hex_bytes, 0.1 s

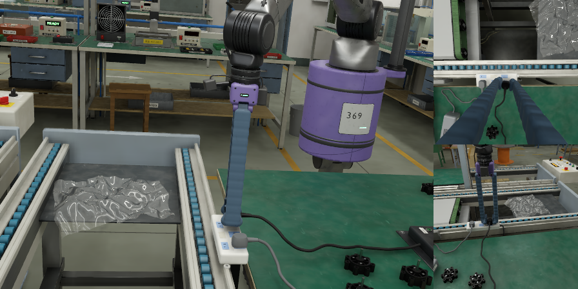R 78 510 1050, 0 100 0, 1 0 100, 28. Camera 613, 3 32 95, 100 -8 0

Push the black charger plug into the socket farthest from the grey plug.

802800820800800800E5B
